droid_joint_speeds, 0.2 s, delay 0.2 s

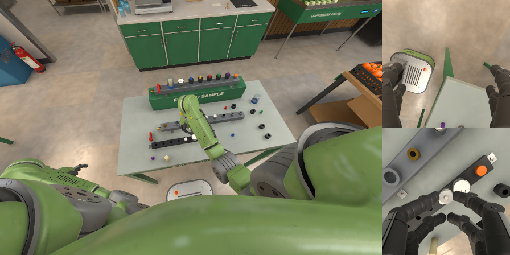R joints -20 -12 48 75 124 143 -87, 448 -62 939, 0 0 -100, -62 -78 0, 16, tips 18 -16 147, 18 17 146, -18 8 144, -18 -8 144. L joints 61 -28 61 81 117 151 -104, 248 491 968, 0 0 -100, 94 33 0, 126, tips 18 74 147, 18 -74 147, -18 -74 147, -18 74 147. Torso joints 811. Base. Head -10 62. Camera 95 -10 1639, 46 -8 -88, -18 -98 0

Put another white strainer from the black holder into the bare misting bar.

[0.55, 0.08, 0.06, -0.20, 0.08, -0.16, -0.67, 0.99, 0.000, 0.000, 0.000, 0.000, 0.000, 0.000, 0.000, 0.006, 0.000, 0.000, -0.005, -0.002, 0.00, 0.00, 0.00, 0.00, 0.00, 0.00, 0.00, 0.00, 0.000, 0.000, 0.000, 0.000, 0.000, 0.000, 0.000, 0.000, 0.000, 0.000, 0.000, 0.000, 0.000, 0.000, 0.000, 0.00, 0.00, 0.00]
